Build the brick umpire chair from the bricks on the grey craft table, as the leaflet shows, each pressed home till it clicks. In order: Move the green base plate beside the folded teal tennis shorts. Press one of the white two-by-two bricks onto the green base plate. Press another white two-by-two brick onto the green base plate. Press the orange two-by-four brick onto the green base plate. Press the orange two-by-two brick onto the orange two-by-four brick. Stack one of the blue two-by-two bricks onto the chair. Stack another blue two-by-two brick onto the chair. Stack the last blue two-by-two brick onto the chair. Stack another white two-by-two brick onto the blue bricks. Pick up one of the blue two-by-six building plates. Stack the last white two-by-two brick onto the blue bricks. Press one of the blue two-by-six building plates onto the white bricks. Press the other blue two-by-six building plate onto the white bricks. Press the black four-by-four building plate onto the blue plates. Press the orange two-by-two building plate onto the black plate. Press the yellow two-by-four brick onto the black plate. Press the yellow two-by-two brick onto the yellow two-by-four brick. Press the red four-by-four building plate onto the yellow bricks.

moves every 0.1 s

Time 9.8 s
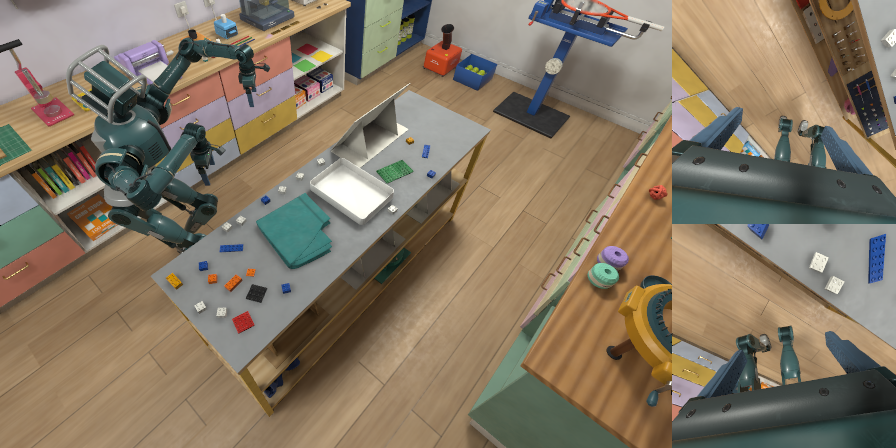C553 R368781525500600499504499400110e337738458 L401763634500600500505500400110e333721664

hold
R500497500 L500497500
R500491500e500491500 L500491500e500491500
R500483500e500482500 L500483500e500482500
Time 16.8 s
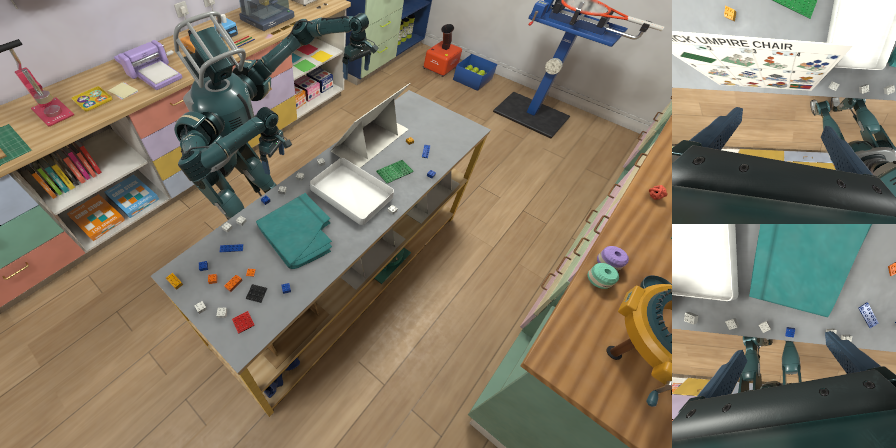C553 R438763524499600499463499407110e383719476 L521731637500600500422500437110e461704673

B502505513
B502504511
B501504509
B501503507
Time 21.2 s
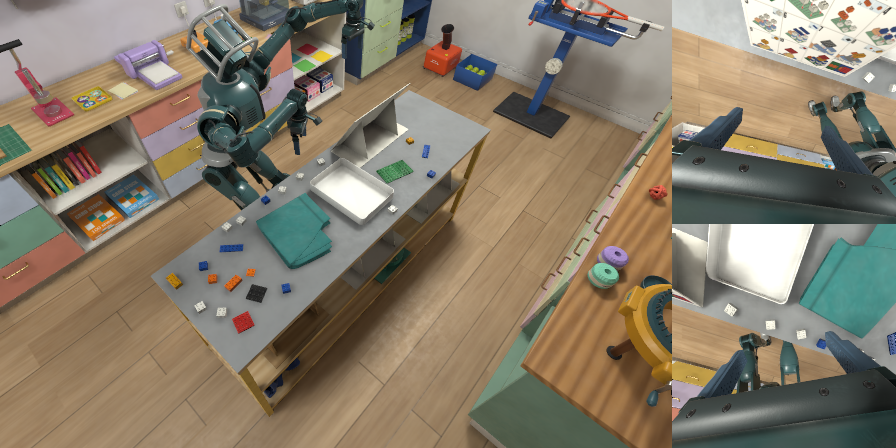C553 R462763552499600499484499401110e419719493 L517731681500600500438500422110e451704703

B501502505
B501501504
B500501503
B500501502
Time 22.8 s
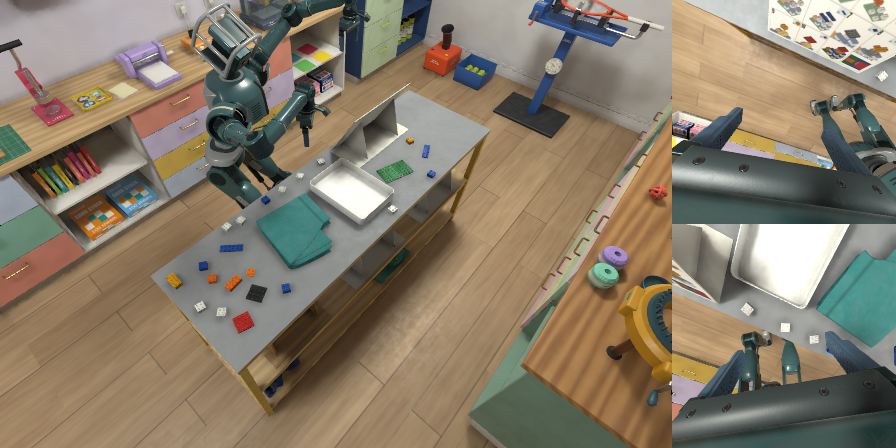C553 R469763564499600499493499400110e431719502 L513731697500600500445500417110e446704714

hold
hold
hold
B501501503
B506505513
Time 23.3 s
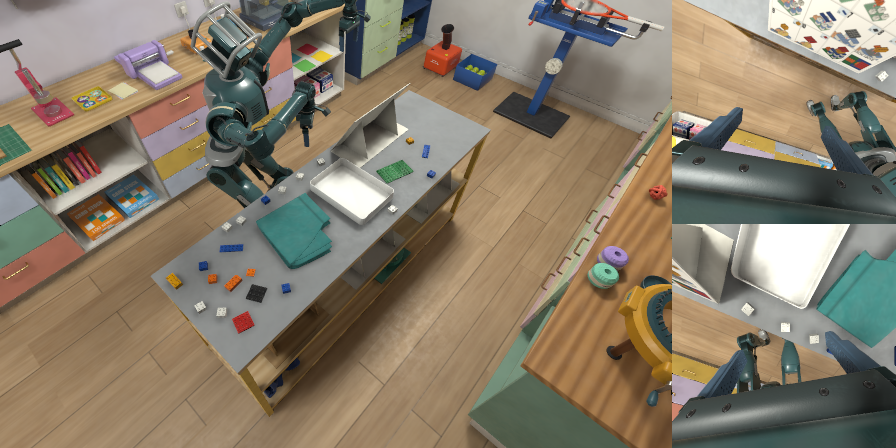C553 R470763565499600499493499400110e432719502 L513731698500600500445500416110e445704715

B513512529
B519518544
B524524556
B527527563
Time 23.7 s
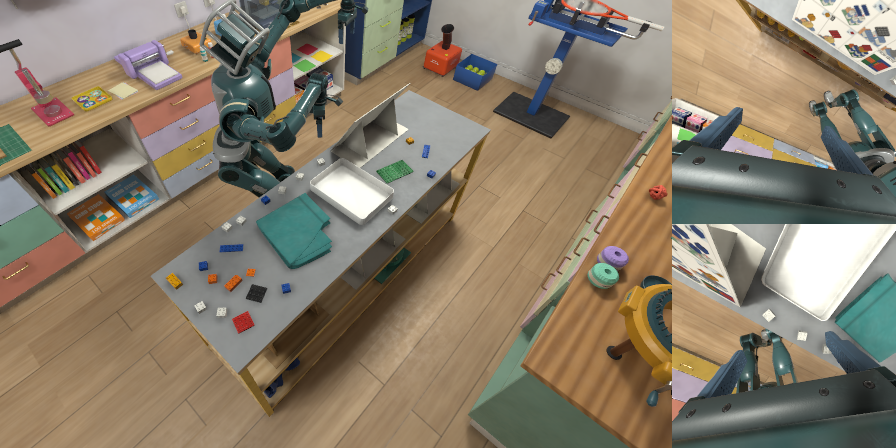C553 R484763583500600499506499400110e454719516 L510731721500600500456500410110e441704729

B529528567
B529528568
B527527565
B524524556
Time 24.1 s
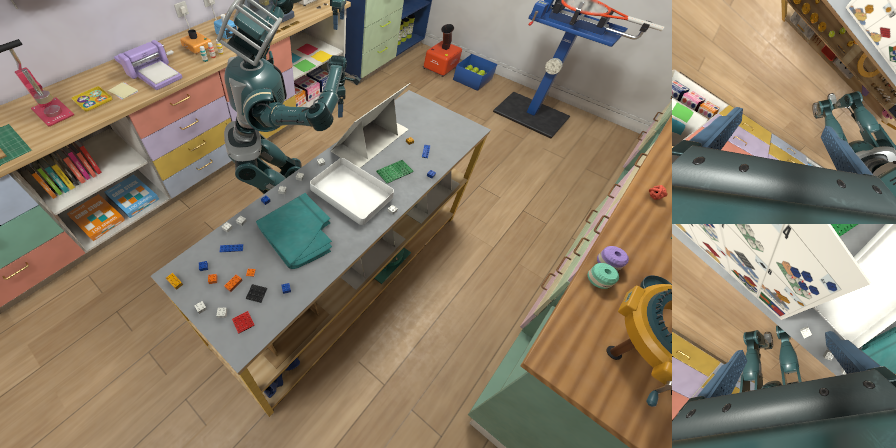C553 R500763614500600499524499403110e486719546 L501731754500600500473500404110e430704751

B520519546
B513513531
B506506516
hold
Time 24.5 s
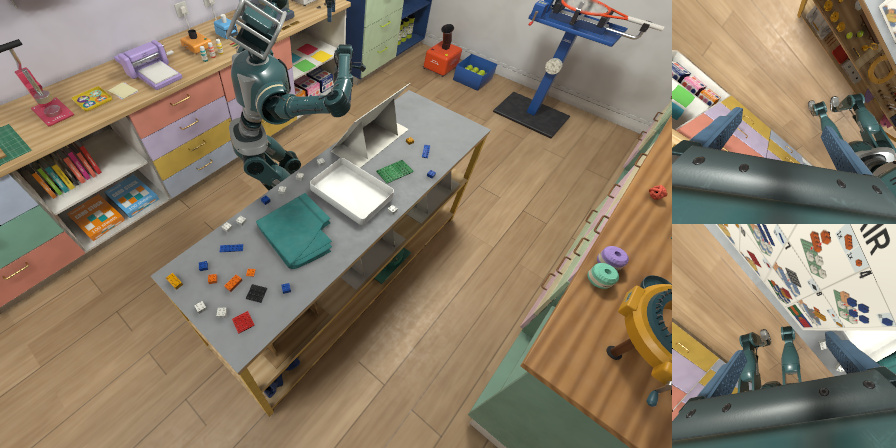C553 R507763636500600499536499407110e500719563 L491731775500600499485499401110e422704762

hold
hold
hold
hold
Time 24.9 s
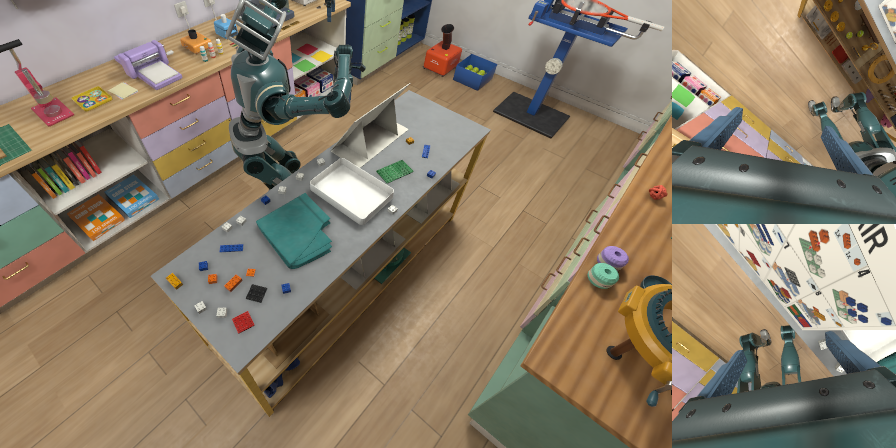C553 R507763636500600499536499407110e499719563 L491731775500600500485500401110e422704761

hold
R501498499500501500500
R504488497501508500500
R509477493501517500500
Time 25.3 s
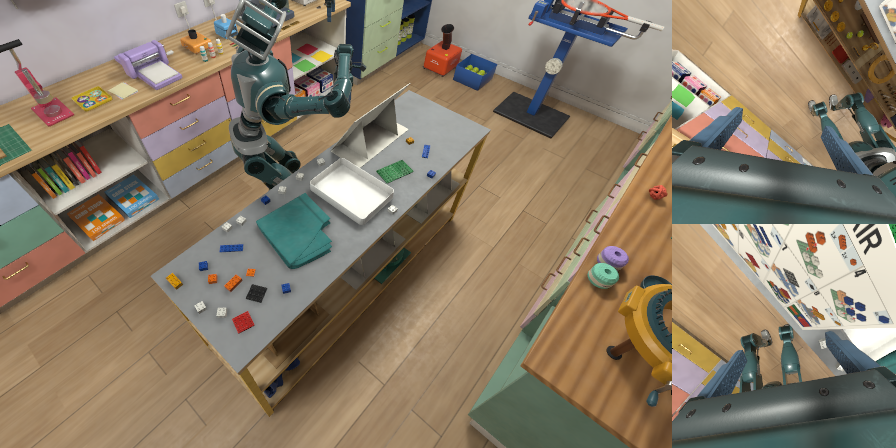C553 R508760635500600500531500405110e499719562 L491731775500600500485500401110e422704761

R519474483500525500500
R530477474500531500500
R537484467500534500500e490499486
R541489464500535500500e491500487
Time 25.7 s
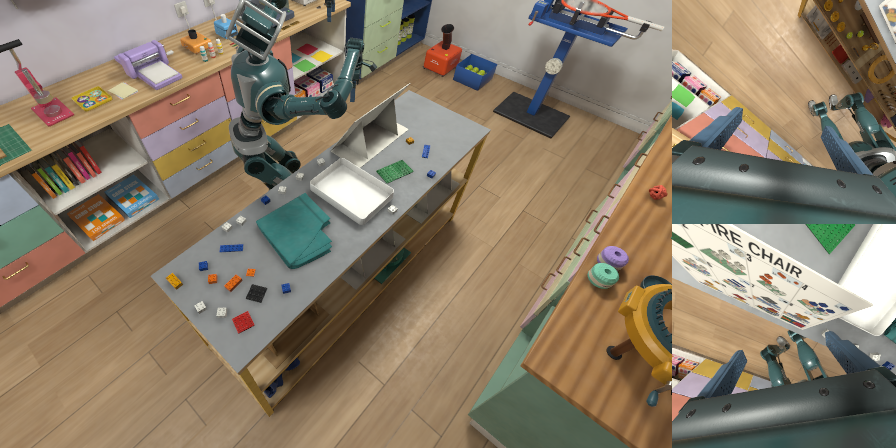C553 R518751627500600500493500400110e495717558 L491731775500600500485500401110e422704761

R542494463500535499500
R542498462500535499500
R543501461500536500500
R543504463499536500500
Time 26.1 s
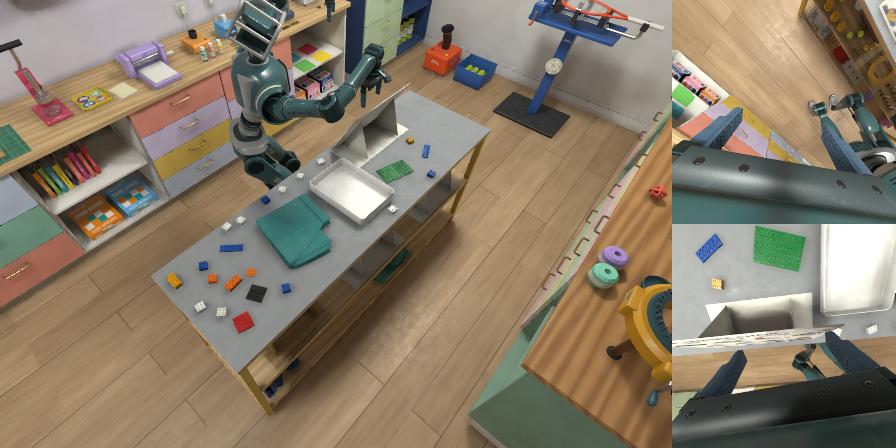C553 R537749610500600501442501419110e494719554 L491731775500600500485500401110e422704761

R542510464499535500500
R541517464500536499500e504504502
R538527467500536499500e503506501
R534535471500536499500
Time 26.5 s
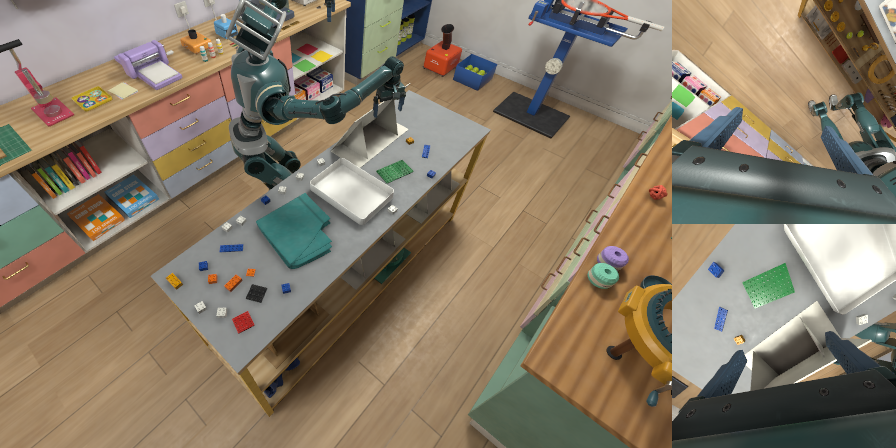C553 R555754595500600501408500462110e496721555 L491731775500600500485500401110e422704761

R529543475499536500500
R524548480500535500500
R519553484500536499500
R515555487500536499500
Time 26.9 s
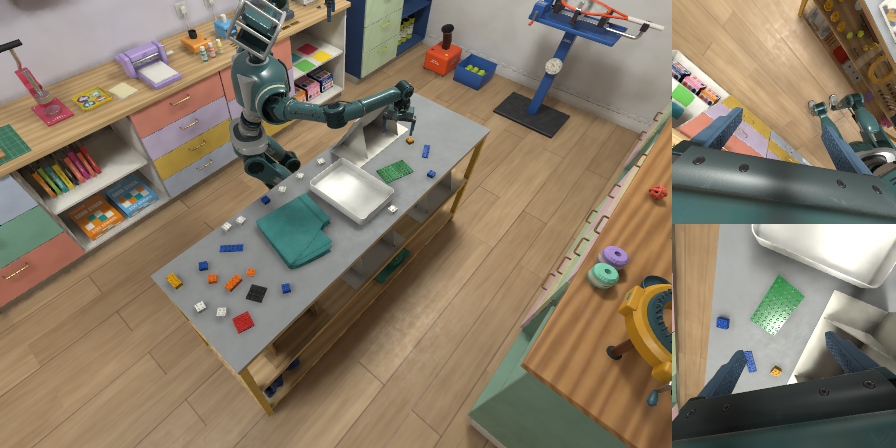C553 R567773585499600500401499516110e499729555 L491731775500600500485500401110e422704761

R511555491500535500500
R507556494500535500500
R504552497500533500500
R503545498500529499500e503513502
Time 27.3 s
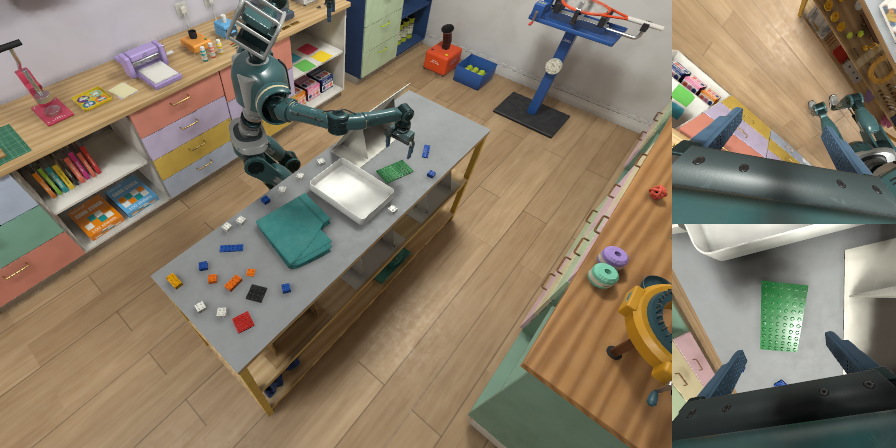C553 R571798581499600500424500565110e501738556 L491731775500600500485500401110e422704761

R502536500501523499500e503508503
R500527500501517500500e502509502
R500515500500509500500
hold
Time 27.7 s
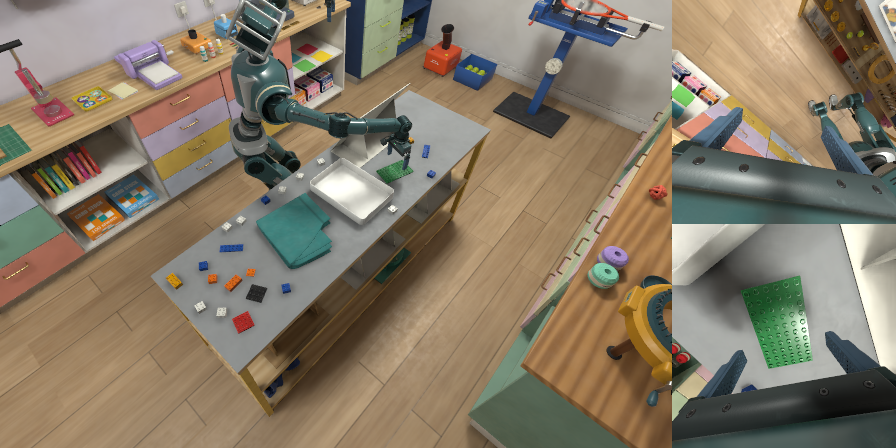C553 R572813580500600500449500586110e502742557 L491731775499600500486500401110e422704761

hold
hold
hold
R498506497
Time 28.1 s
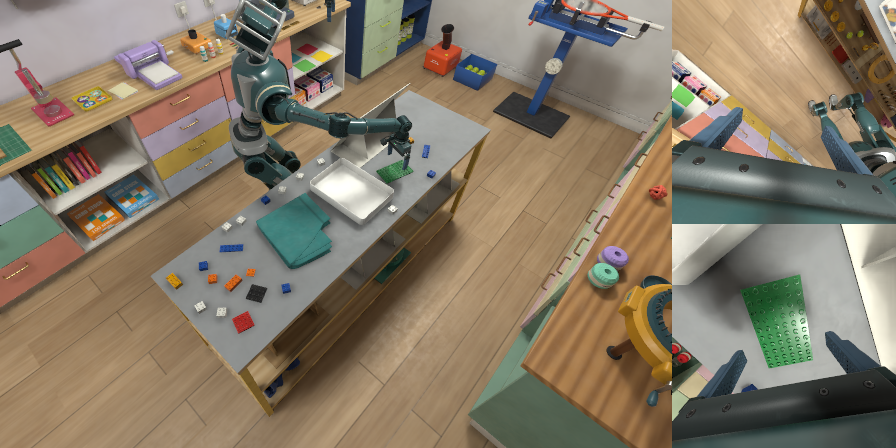C553 R572813581500600500449500586110e502742557 L491731775500600500485500401110e422704761

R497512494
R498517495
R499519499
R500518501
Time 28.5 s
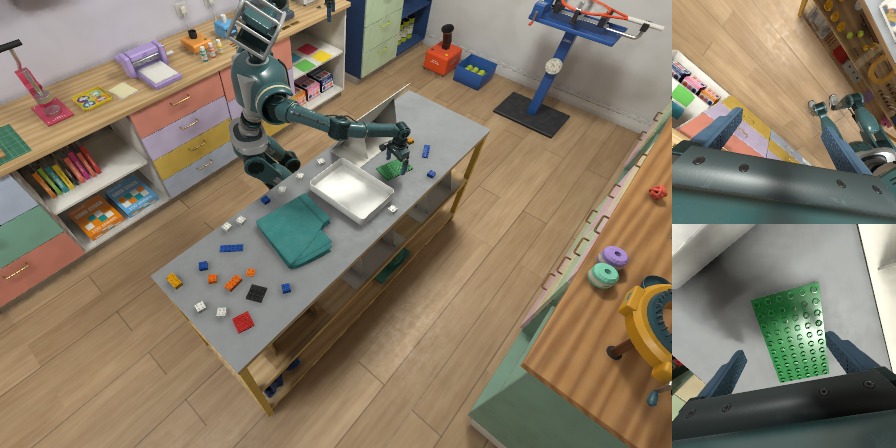C553 R571821579500600500449500586110e502744557 L491731775500600500485500401110e422704761

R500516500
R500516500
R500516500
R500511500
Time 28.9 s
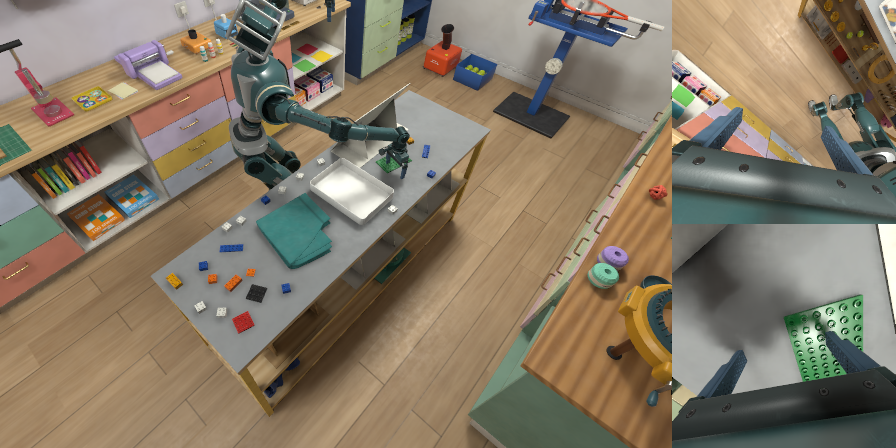C553 R571826579500600500449500586110e503747558 L491731775500600500485500401110e422704761

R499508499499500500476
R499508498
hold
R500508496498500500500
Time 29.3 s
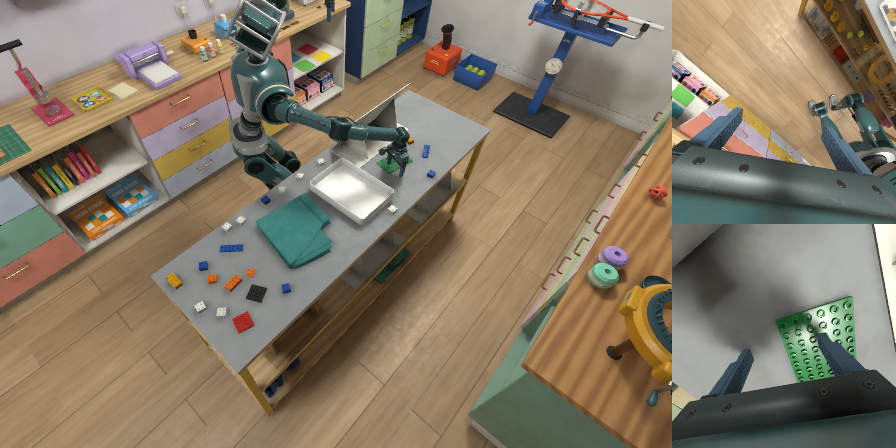C553 R571826580500600502449498586086e503748559 L491731775500600500485500401110e422704761

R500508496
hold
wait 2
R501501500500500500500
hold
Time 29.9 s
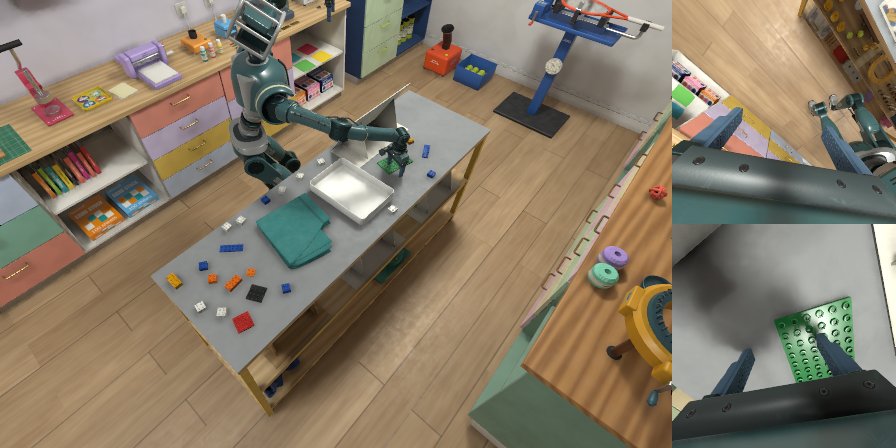C553 R571827580499600503449497586086e503748559 L491731775500600500485500401110e422704761

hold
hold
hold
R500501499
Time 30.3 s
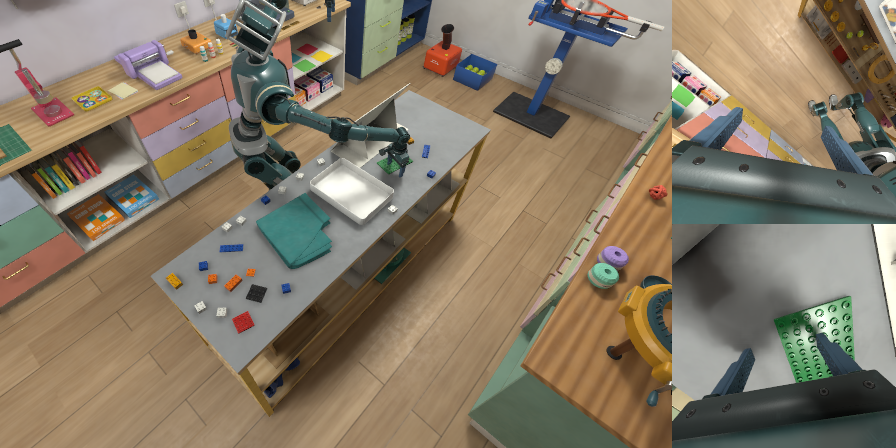C553 R571827580499600503449497586086e503748559 L491731775500600500485500401110e422704761

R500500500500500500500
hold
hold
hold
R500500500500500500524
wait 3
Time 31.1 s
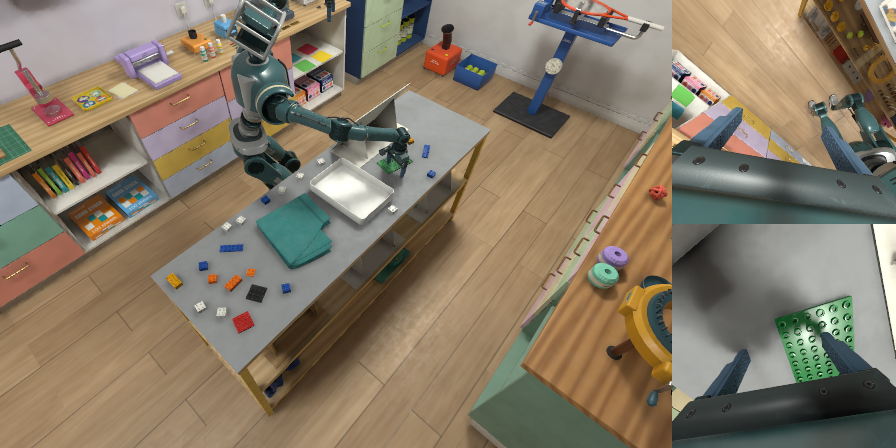C553 R571827580499600503449497586104e503748559 L491731775500600500485500401110e422704761

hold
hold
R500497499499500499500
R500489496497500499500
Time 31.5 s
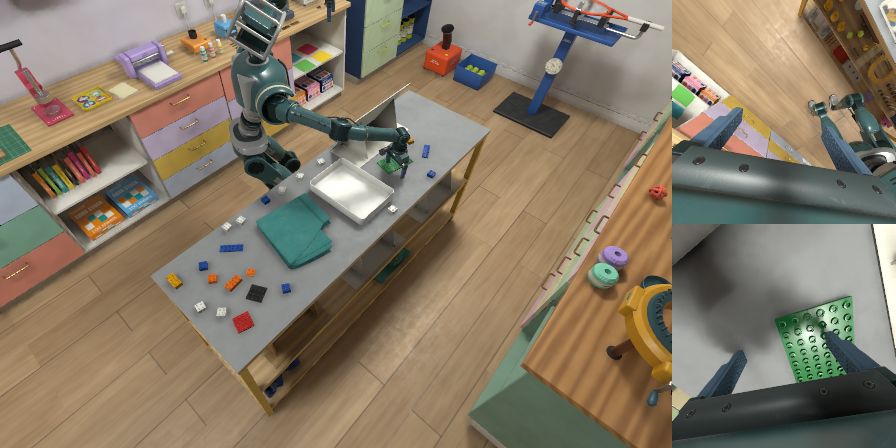C553 R571826580500600503449498586110e503748558 L491731775500600500485500401110e422704761

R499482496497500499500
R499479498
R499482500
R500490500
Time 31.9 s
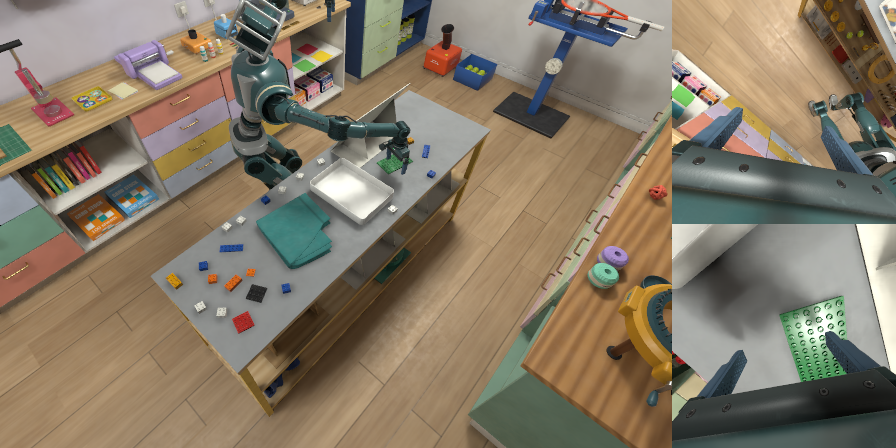C553 R571818579501600500449500586110e501744556 L491731775500600500485500401110e422704761

hold
hold
hold
hold
B505504500
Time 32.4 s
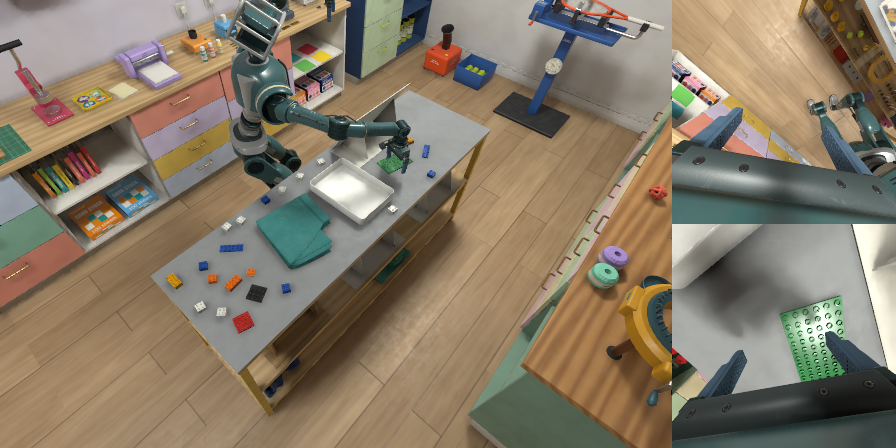C553 R571817579501600500449500586110e501744556 L491731775500600500485500401110e422704761

B514511500
B523518500
B525520501
B519516501
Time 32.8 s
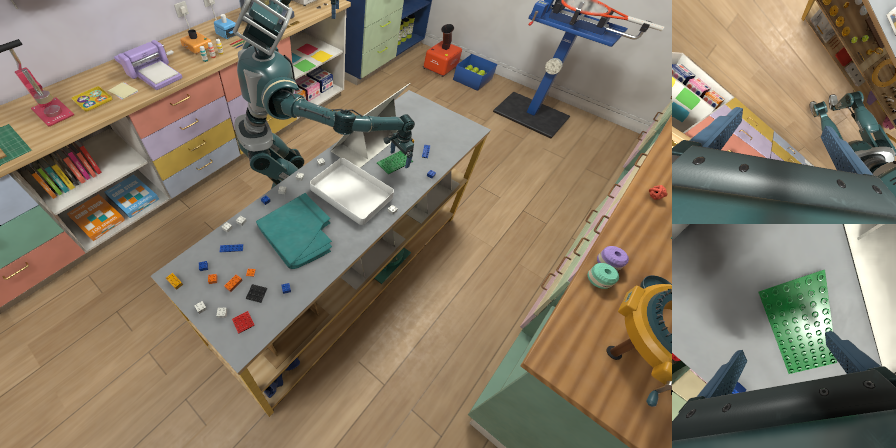C553 R577817590500600500449500586110e507744565 L497732786499600500486500401110e428704770

B509507500
hold
hold
R500500500
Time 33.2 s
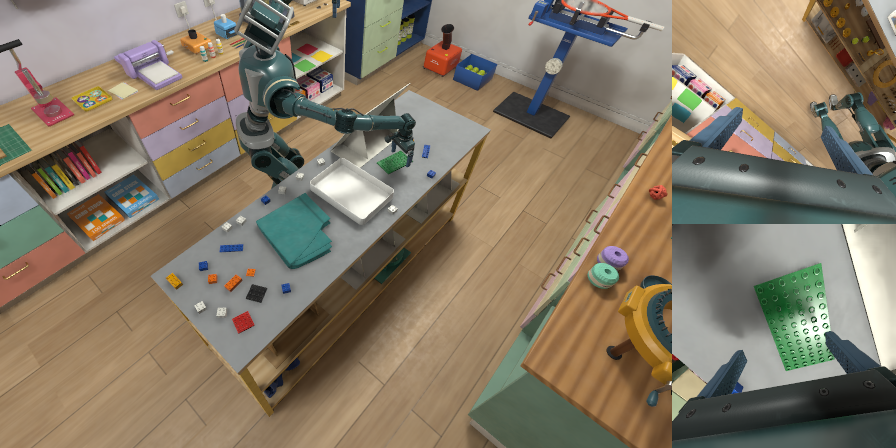C553 R578817590500600500449500586110e508744568 L498731786500600500486500401110e429704773

hold
hold
hold
R494496505500498500500
R489493510500496500500
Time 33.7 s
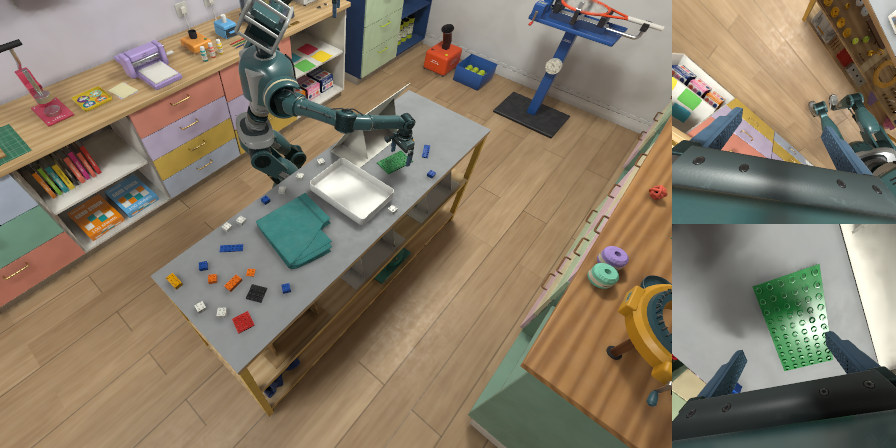C553 R577817591500600500448500586110e508743567 L498731786500600500486500401110e429704773

R488498511500496500500
R489506509500497500500
R494506505500498500500
R497502502
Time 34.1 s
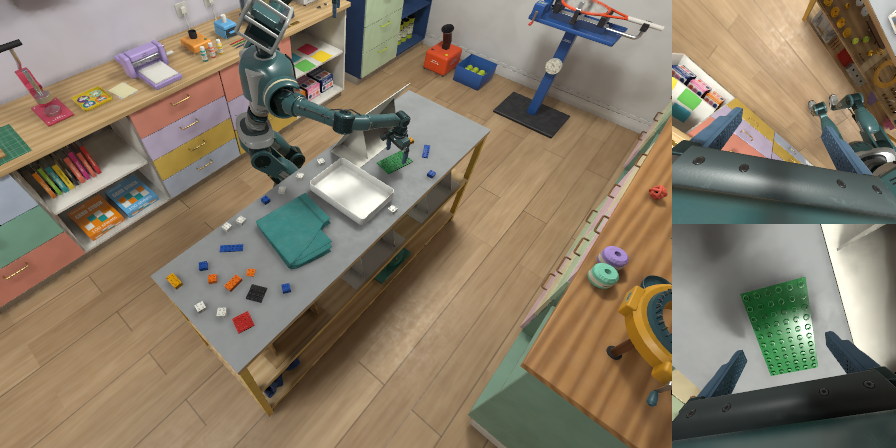C553 R572817595501600500444501583110e506743565 L498731786500600500486500401110e429704773

hold
hold
hold
R501513499
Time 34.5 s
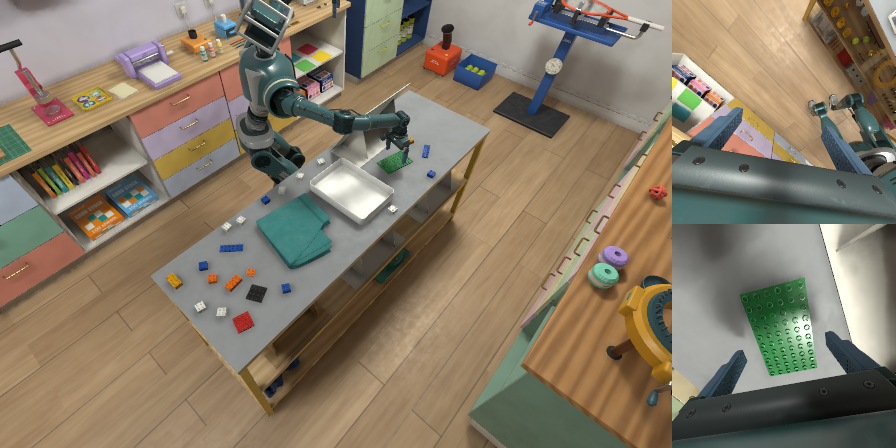C553 R572818595501600500444500583110e506743564 L498731786500600500486500401110e429704773

R501525499
R501526500
R501518501
R500510500
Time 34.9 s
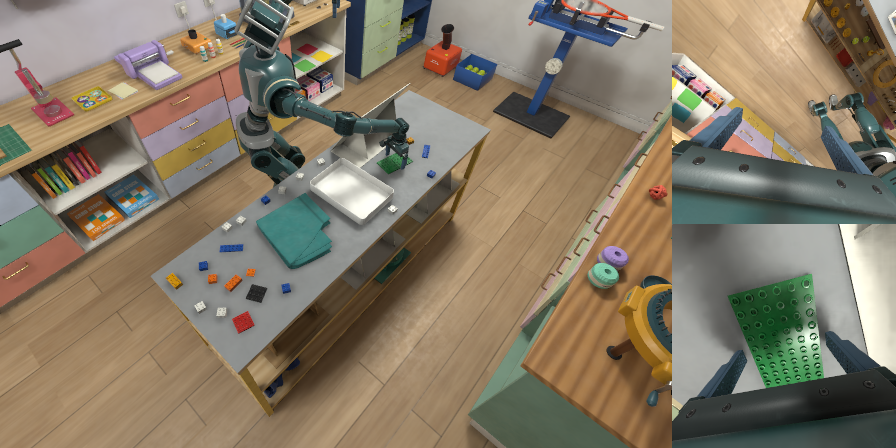C553 R573827595500600500443500582110e508747566 L498731786500600500486500401110e429704773

R500506500
hold
hold
R500500500500500500476
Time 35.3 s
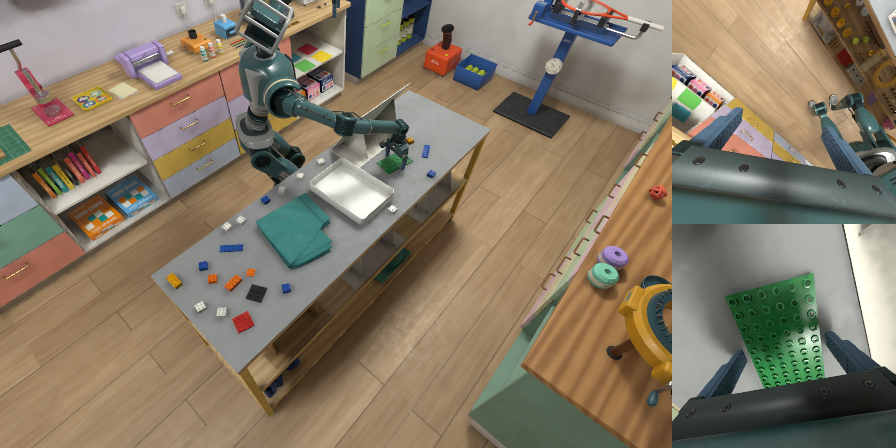C553 R573828595501600500443500582110e508747567 L498731786500600500486500401110e429704773

hold
hold
hold
hold
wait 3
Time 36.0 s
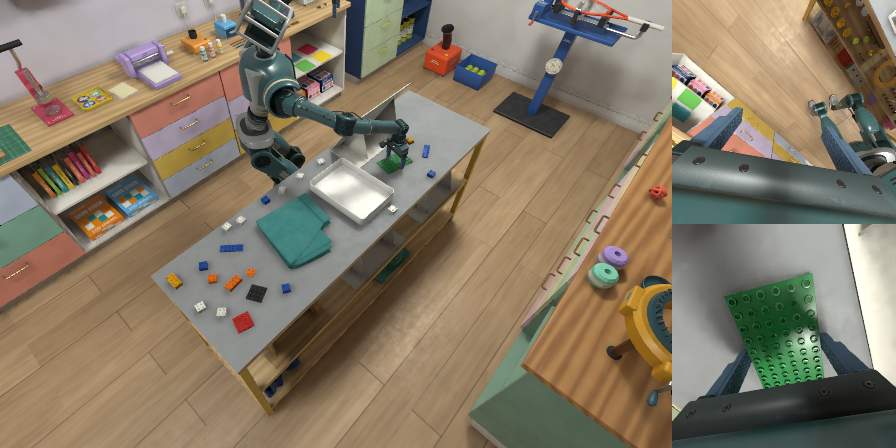C553 R573828595501600500443500582094e508747567 L498731786500600500486500401110e429704773

R499491499500498500500
R499481496500495500500
R496473485500484500500
R491469471499472500500
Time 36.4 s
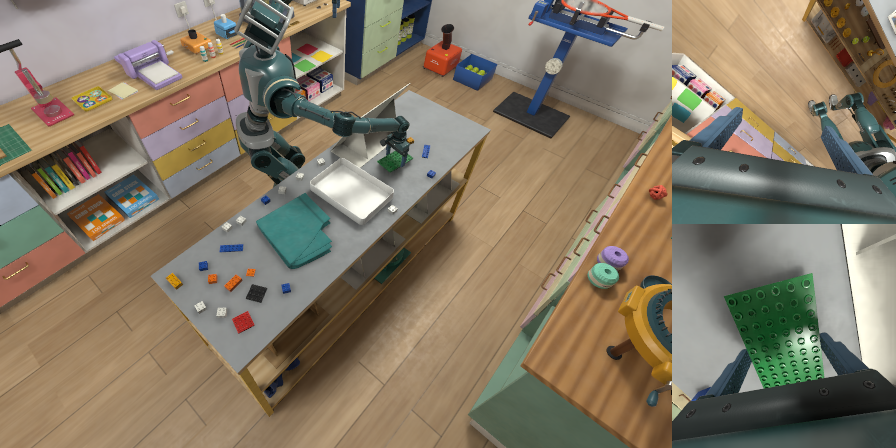C553 R572823594501600500438500578094e506745563 L498731786500600500486500401110e429704773

R488471458499466500500
R487477451500464500500
R486481448500463500500
R485483447499462500500
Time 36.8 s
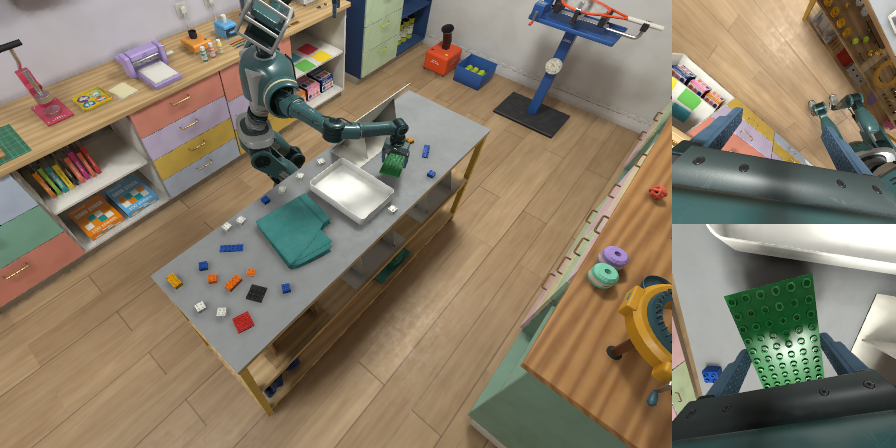C553 R566810572501600501405501530094e495743551 L498731786500600500486500401110e429704773

R485484447498462500500
R486484448498463500500
R486484448499463500500
R485484447499462500500
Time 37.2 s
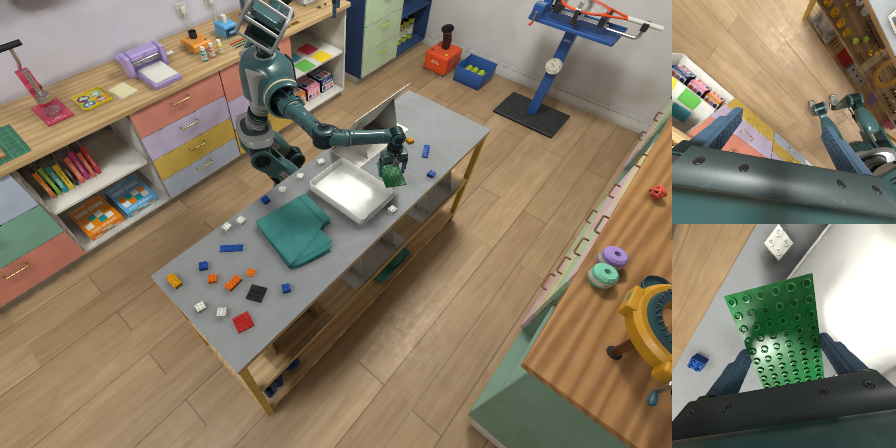C553 R560803548501600500404501473094e485744543 L498731786500600500486500401110e429704773

R486488451499466500500
R488492456499470500500
R491499467499475500500
R494505477499481500500
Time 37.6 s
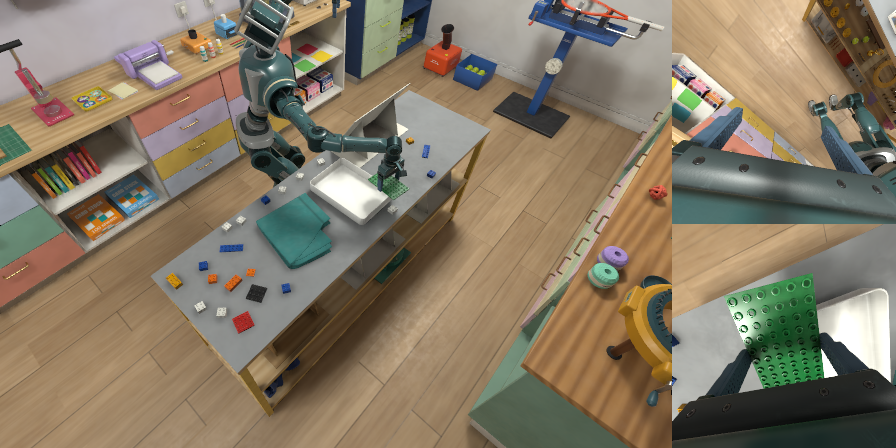C553 R555800529500600501426501433094e481745540 L498731786500600500486500401110e429704773

R497505488499490500500
R499502496499497500500
hold
hold
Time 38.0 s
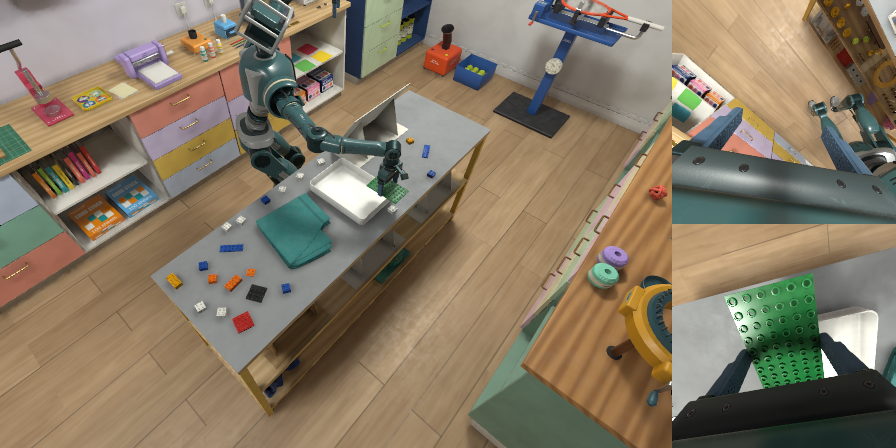C553 R554801526500600500433500426094e480746540 L498731786500600500486500401110e429704773

B497498500
B489494500
B478489500
B467484500
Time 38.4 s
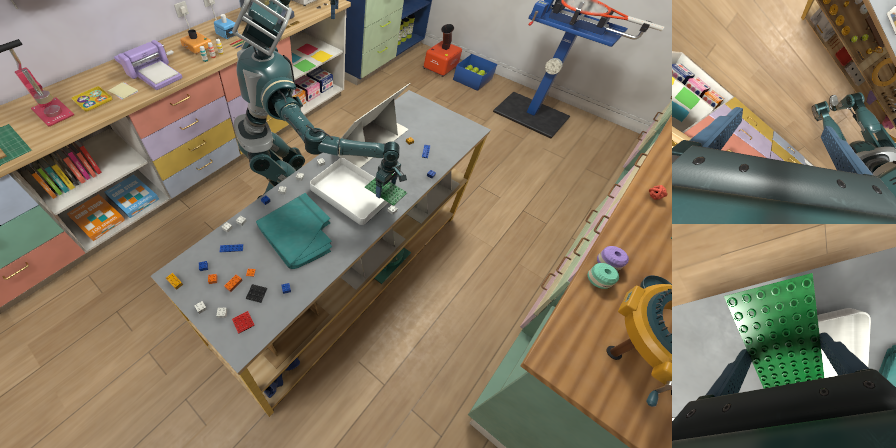C553 R552801523500600500433500426094e477746536 L496732784499600500486499401110e426704769

B458479500
B450475501
B446473501
B444472500
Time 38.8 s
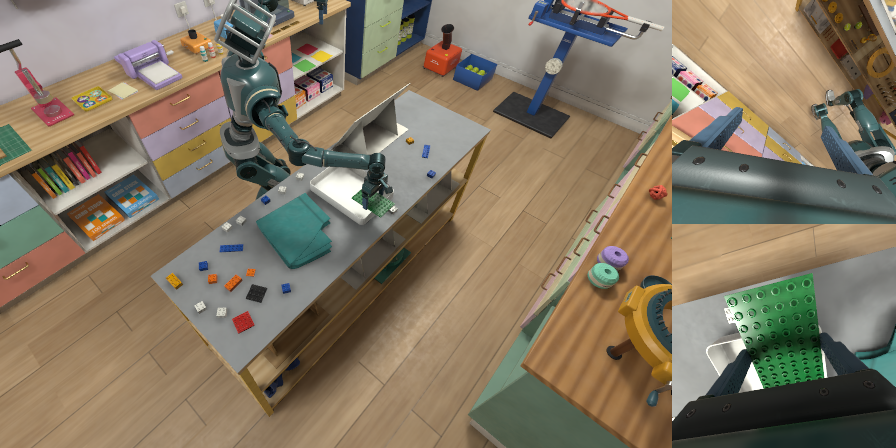C553 R535801505500600500433500426094e461746519 L478731765499600500486500401110e409704752

B446473500
B449475500
B456478500
B463481500
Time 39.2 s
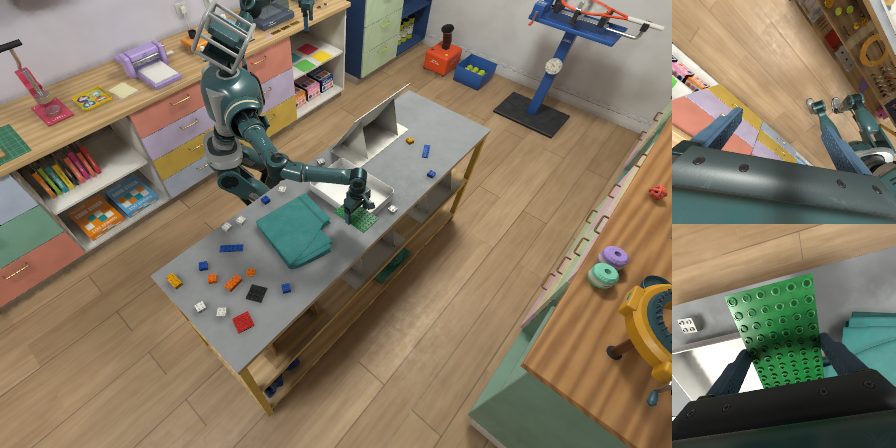C553 R517801486501600500433500426094e444746500 L461731746500600500486500401110e392704733

B474487500
B484492500
hold
hold
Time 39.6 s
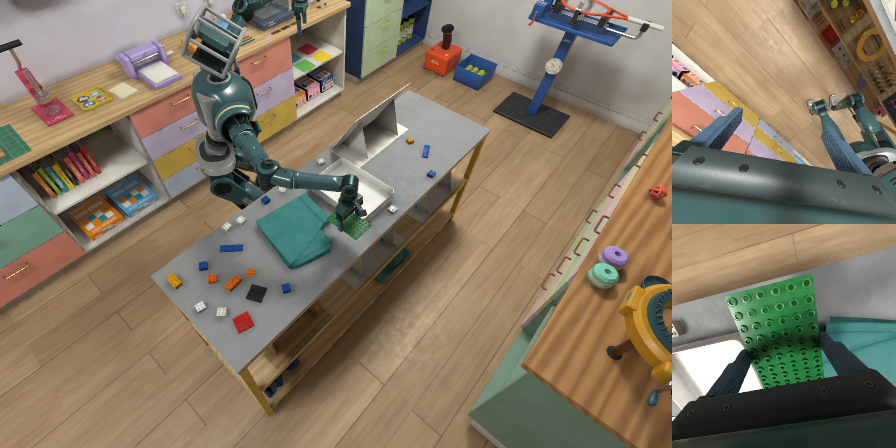C553 R511801479501600500433500426094e438746494 L454731739500600500486500401110e386704726

R501511501 B500500500
R501523501
R501531500
R502534501
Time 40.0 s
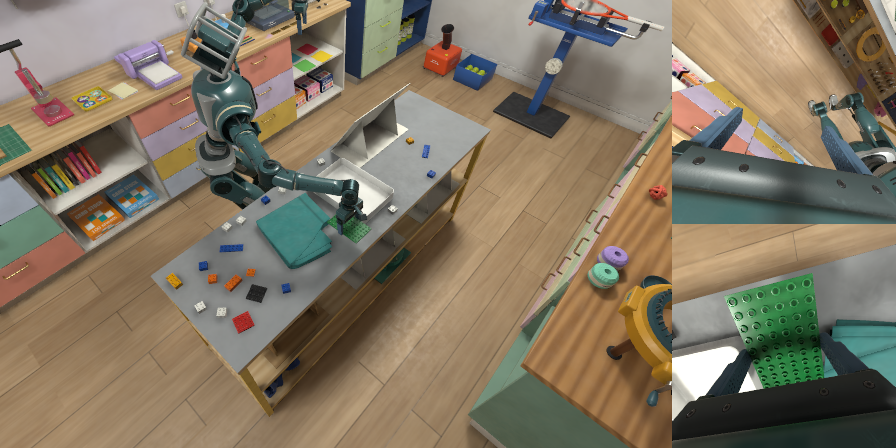C553 R512810479500600500433500426094e439747494 L455731740500600500486500401110e386704726

R502530501
R500523500
R500512500
hold
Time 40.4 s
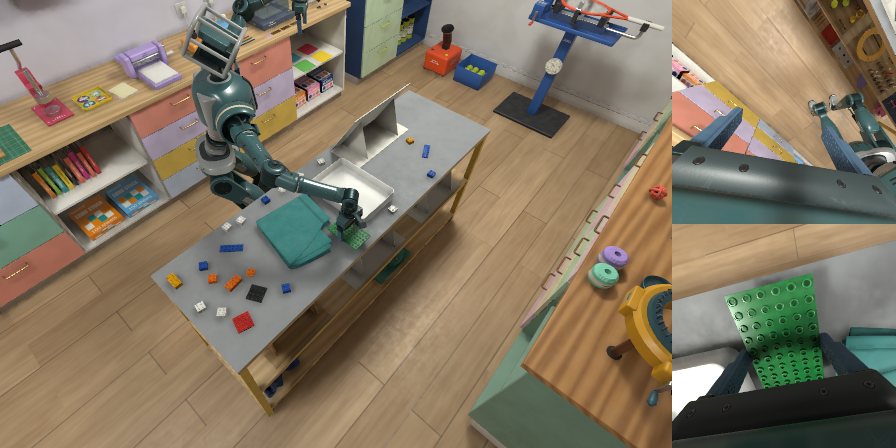C553 R512820480500600500433500426094e441748495 L455731740500600500486500401110e386704726

hold
hold
R500507500
R500514500
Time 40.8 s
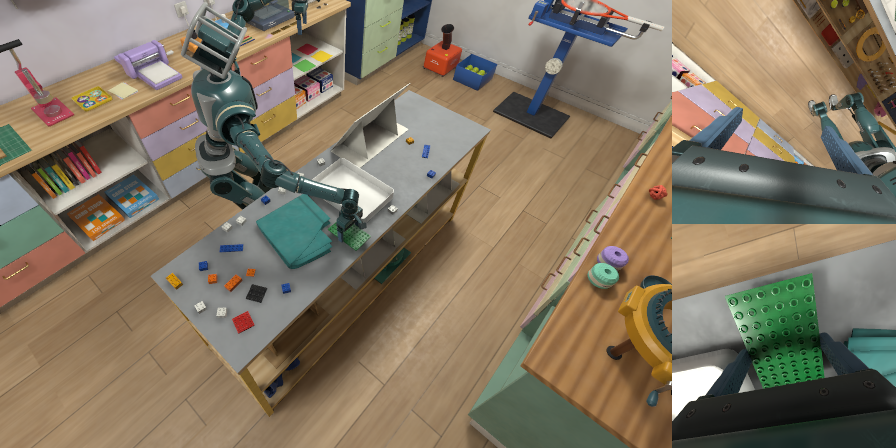C553 R512822480500600500433500426095e441748496 L455731740500600500486500401110e386704726

R500516500
R500515499
R500511499
hold
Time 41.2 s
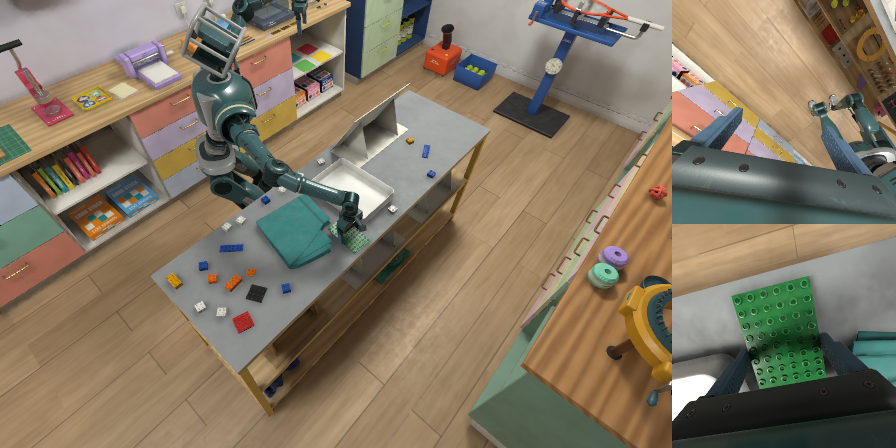C553 R512825480499600500433499426094e443749497 L454731740500600500486500401110e386704726

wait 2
R500509499
R500511499
R501501499500500500500
hold
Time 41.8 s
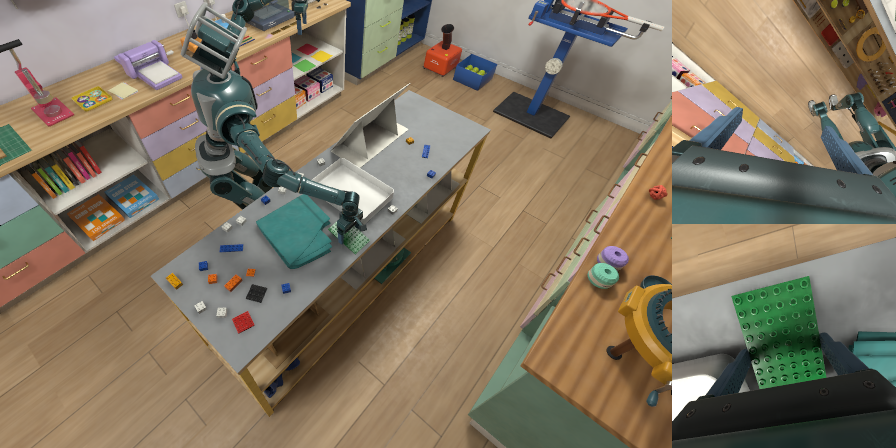C553 R513825480499600499433499426094e443749497 L455731740500600500486500401110e386704726

hold
hold
L500500500
R499502500
R500500500500500500500
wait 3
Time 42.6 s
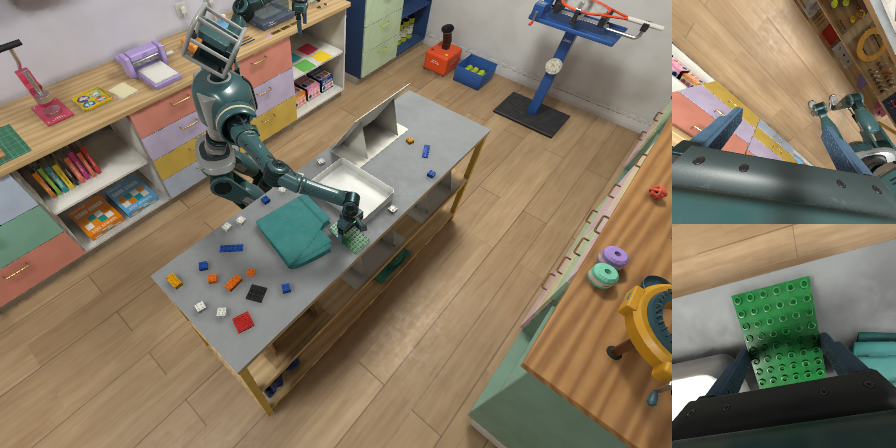C553 R513825480499600500433499426094e443749497 L455731740500600500486500401110e386704726

R500501500500500500516
hold
hold
hold
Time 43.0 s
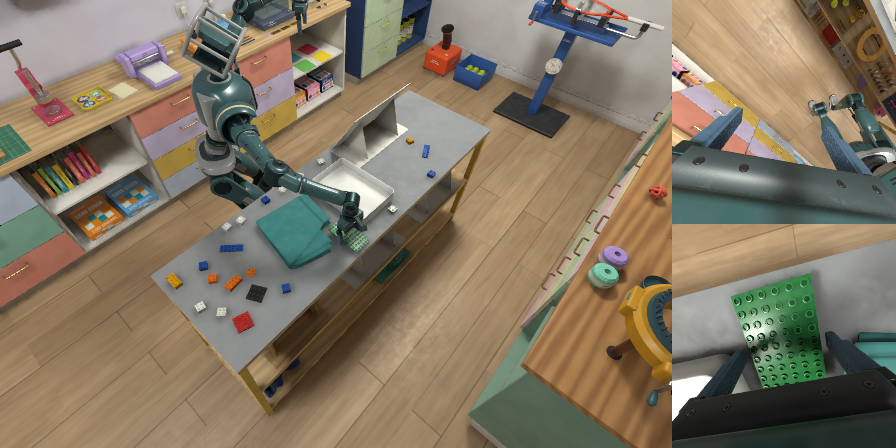C553 R513825480499600500433499426110e443749497 L455731740500600500486500401110e386704726

R500499499
R500493500500500498500
R499486501501501497500
R497476506
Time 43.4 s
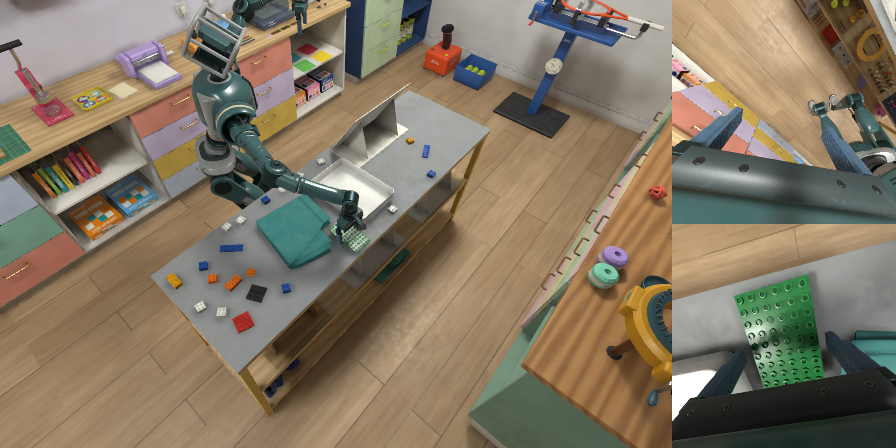C553 R513823480501600500433500426110e441749495 L455731740500600500486500401110e386704726

R495469514500502500500
R491475533500503500500
R487485552500504500500
R484494560501505501500
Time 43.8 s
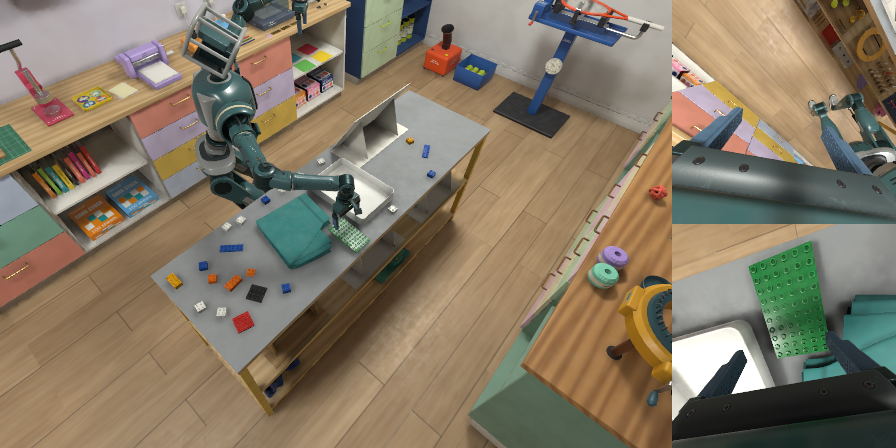C553 R508811494502600500429501429110e433748491 L455731740500600500486500401110e386704726

R484499562501505501460
R483502562501505501460
R483502562501505501460
R483503562501505501460
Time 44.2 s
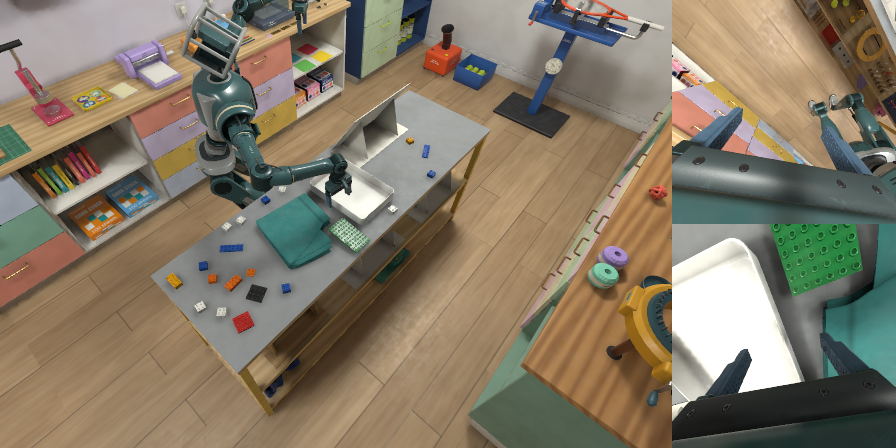C553 R502811517502600500425501434096e432748491 L455731740499600500486500401110e386704726

R483503563501505501463
R483503564501505500500
R483503563501505500500e524496513 Le500500500
R483503562501505501500e529494517
